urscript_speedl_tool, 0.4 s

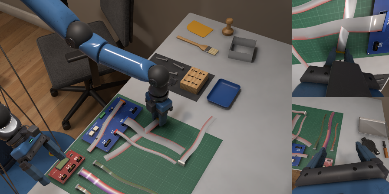R -310 980 613, 63 71 -33, -26 -20 -94, 94. L 10 1122 907, 0 100 -1, -63 1 77, 29. Camera 1946, -3 74 67, 100 4 0

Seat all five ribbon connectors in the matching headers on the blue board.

speedl(in_tool([0.000, 0.000, 0.000, 0.00, 0.00, 0.00]), a=5) # right
rq_move(0) # right
speedl(in_tool([-0.123, -0.004, -0.051, 0.33, -0.21, 0.00]), a=5) # left
rq_move(255) # left
